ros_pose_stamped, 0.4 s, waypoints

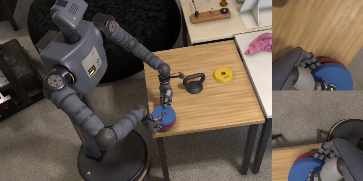R 430 39 99, 26 78 -56, -9 -56 -82, 34, tips 15 22 124, 21 70 126, 4 72 126, -13 72 122, -27 74 109. L 418 164 99, 16 -82 -54, 2 -55 84, 35, tips 15 -22 125, 21 -72 126, 4 -71 126, -12 -71 122, -28 -74 109. Base. Camera 975 -871 1640, -38 53 -76, 89 44 -14
right_pose: {position: {x: 0.4304, y: 0.0393, z: 0.0994}, orientation: {x: -0.878, y: 0.102, z: -0.097, w: 0.457}}
right_gripper: {position: 0.0336}
right_thumb: {thumb_x: 0.0152, thumb_y: 0.0221, thumb_z: 0.1241}
right_index: {index_x: 0.0212, index_y: 0.0698, index_z: 0.1259}
right_middle: {middle_x: 0.0042, middle_y: 0.0717, middle_z: 0.1261}
right_ring: {ring_x: -0.0128, ring_y: 0.0719, ring_z: 0.1215}
right_little: {little_x: -0.0274, little_y: 0.0738, little_z: 0.1092}
left_pose: {position: {x: 0.4177, y: 0.1636, z: 0.0994}, orientation: {x: 0.877, y: 0.050, z: 0.067, w: 0.473}}
left_gripper: {position: 0.0347}
left_thumb: {thumb_x: 0.0148, thumb_y: -0.0219, thumb_z: 0.1249}
left_index: {index_x: 0.0205, index_y: -0.0719, index_z: 0.1259}
left_middle: {middle_x: 0.0043, middle_y: -0.0715, middle_z: 0.1256}
left_ring: {ring_x: -0.0122, ring_y: -0.0707, ring_z: 0.1215}
left_little: {little_x: -0.0278, little_y: -0.0737, little_z: 0.1093}
base: {forward: 0.0000, left: 0.0000, turn_left: 0.000}

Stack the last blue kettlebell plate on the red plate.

right_pose: {position: {x: 0.4286, y: 0.0289, z: 0.0937}, orientation: {x: -0.879, y: 0.102, z: -0.096, w: 0.455}}
right_gripper: {position: 0.0319}
right_index: {index_x: 0.0210, index_y: 0.0700, index_z: 0.1251}
right_middle: {middle_x: 0.0046, middle_y: 0.0698, middle_z: 0.1250}
right_ring: {ring_x: -0.0127, ring_y: 0.0711, ring_z: 0.1210}
right_little: {little_x: -0.0273, little_y: 0.0737, little_z: 0.1091}
left_pose: {position: {x: 0.4139, y: 0.1747, z: 0.0946}, orientation: {x: 0.879, y: 0.050, z: 0.068, w: 0.470}}
left_gripper: {position: 0.0302}
left_thumb: {thumb_x: 0.0150, thumb_y: -0.0220, thumb_z: 0.1249}
left_index: {index_x: 0.0209, index_y: -0.0644, index_z: 0.1240}
left_middle: {middle_x: 0.0044, middle_y: -0.0706, middle_z: 0.1253}
left_ring: {ring_x: -0.0122, ring_y: -0.0717, ring_z: 0.1215}
base: {forward: 0.0001, left: 0.0000, turn_left: 0.000}
